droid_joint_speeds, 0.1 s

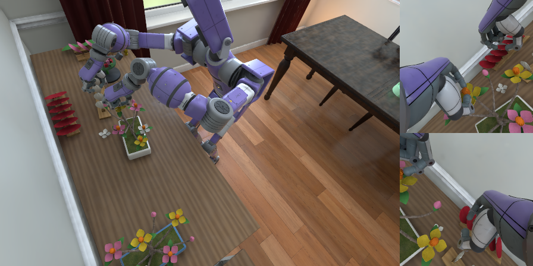R joints 112 51 -49 102 64 -94 36, 587 -243 257, 1 0 -100, 100 6 1, 12, tips 17 28 107, 18 66 108, 6 44 74, -10 40 66. L joints 136 15 -80 89 71 -75 51, 578 -89 277, 7 -5 -100, -89 45 -9, 7, tips 17 -31 107, 18 -62 108, 7 -44 67, -10 -41 59. Torso joints 314. Base. Camera 769 477 923, -45 -34 -83, -71 69 11

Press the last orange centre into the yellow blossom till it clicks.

[0.00, 0.00, 0.00, 0.00, 0.00, 0.00, 0.00, 0.88, 0.000, 0.000, 0.000, 0.000, 0.000, 0.000, 0.000, 0.000, 0.000, 0.000, 0.000, 0.000, 0.00, 0.00, 0.00, 0.00, 0.00, 0.00, 0.00, 0.91, 0.000, 0.000, 0.000, 0.000, 0.000, 0.000, 0.000, 0.000, 0.025, 0.000, 0.005, 0.021, 0.000, 0.000, 0.000, 0.00]
